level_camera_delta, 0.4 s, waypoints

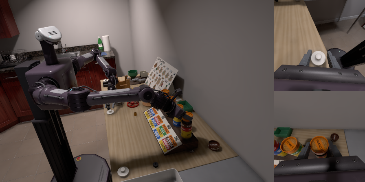R 221 545 758, 72 64 28, 36 0 -93, 55. L -254 679 1112, -12 64 -76, -99 0 16, 48. Base. Camera 735, -3 45 89, 100 7 0

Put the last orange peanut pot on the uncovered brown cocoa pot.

R499500499500500500495 L503500499 B500500500
